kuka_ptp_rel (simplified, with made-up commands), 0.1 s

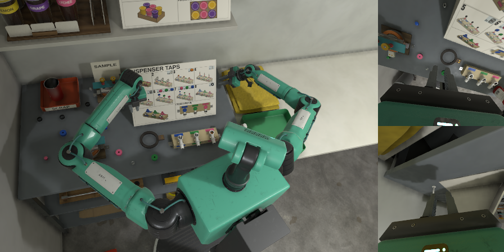R joints 57 63 -70 74 -65 44 -69, 704 -458 86, 50 50 -71, -81 57 -17, 23. L joints 84 29 -75 92 -95 102 55, 624 116 263, 0 0 -100, -12 -99 0, 17. Torso joints 726. Base. Camera -152 389 1453, 42 -33 -85, -48 -87 10

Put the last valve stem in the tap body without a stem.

R: PTP_REL {A1 1.50, A2 -3.43, A3 -0.01, A4 -4.87, A5 -0.27, A6 1.42, A7 1.07}
